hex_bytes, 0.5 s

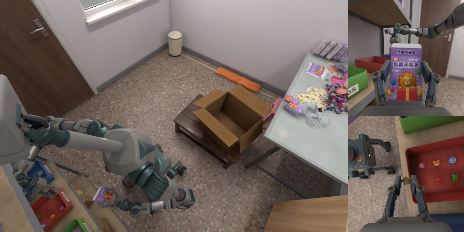R -737 986 96, 39 89 -25, -72 13 -69, 24. L -434 975 85, -90 -29 32, 34 -1 94, 71. Base. Camera 1682, -1 83 56, 100 1 0

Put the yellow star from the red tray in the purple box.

8E651F79EA0ED97637C958298839D182C821811502800800800
